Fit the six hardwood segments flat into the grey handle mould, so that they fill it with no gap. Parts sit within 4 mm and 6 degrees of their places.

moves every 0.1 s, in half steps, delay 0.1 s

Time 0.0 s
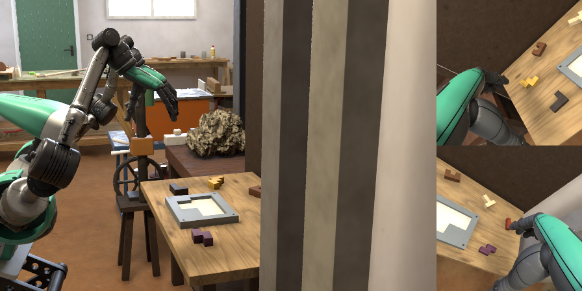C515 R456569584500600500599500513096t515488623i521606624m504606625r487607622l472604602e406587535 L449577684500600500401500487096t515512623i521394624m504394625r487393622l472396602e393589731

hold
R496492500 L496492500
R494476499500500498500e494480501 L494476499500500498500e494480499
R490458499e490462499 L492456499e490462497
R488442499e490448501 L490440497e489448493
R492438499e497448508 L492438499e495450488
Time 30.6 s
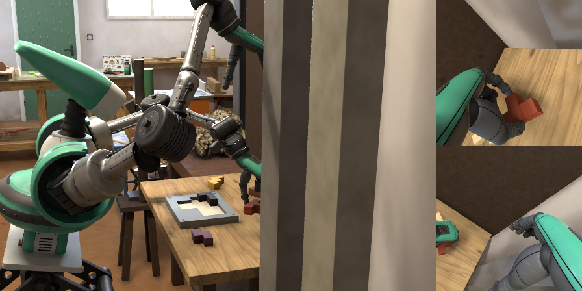C515 R518544553500600500596500528096t515488623i521606624m504606625r487607622l472604602e473562499 L524629587500600500404501527024t514480624i525426626m507456563r490458557l478459551e450575666

L449498567501414503500t509463487i495537485e480460506
L450498565502414501500e483464499
L449496562502414501500e486466491
L448498564503414504500i506536487r500499500
L448496564503414504500
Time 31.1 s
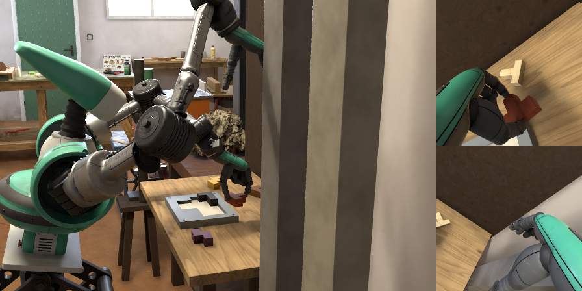C515 R518544553500600500596500528096t515488623i521606624m504606625r487607622l472604602e473562499 L512629604501600499411500454026t520481624i514426625m507455563r490458556l478458551e446567667

L447498566503414504500t500462487
L449500567501416503500t502462486i497537485e496492498
L448500568501416503500e486474496
L445500571503416504500t510462486i498538485e476456491
L441498574503418504500t506462486i507536487e465444490
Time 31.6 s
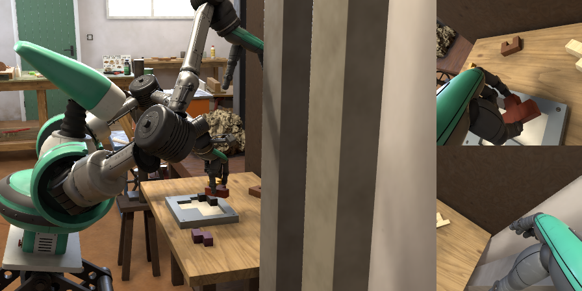C515 R518544553500600500596500528096t515488623i521606624m504606625r487607622l472604602e473562499 L499629622501600499465499406026t518481624i514426625m507455563r490457556l478458551e442561668

L438498577501420503500e463458505
L442506572499430502500t499462487e469482523
L446524563500444504500e480504533
L463530540500466504500t497463487
L483530517501484503500
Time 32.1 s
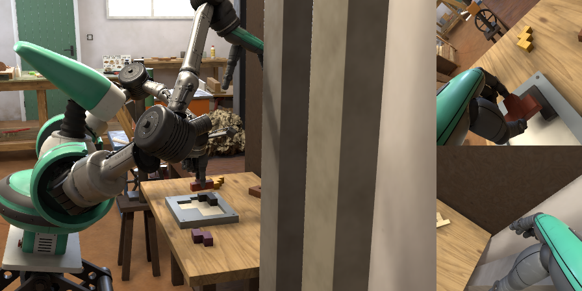C515 R518544553500600500596500528096t515488623i521606624m504606625r487607622l472604602e473562499 L484632640501600500524499403025t521480624i514426625m507455563r490457556l478458551e435557673

L496520500
hold
L500500500
Lt498463487i506537487
hold
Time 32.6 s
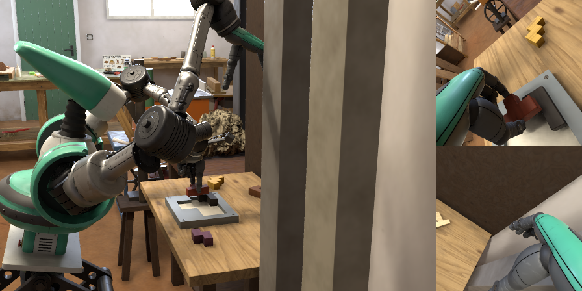C515 R518544553500600500596500528096t515488623i521606624m504606625r487607622l472604602e473562499 L483635641500600500527500404025t519480624i514425625m507455563r490457556l478458551e436558673

L500500500
L499500497t505464487i498538485
L495500496499504502500t511465488
L492500494498508504500
L494504495498506504500t512464488
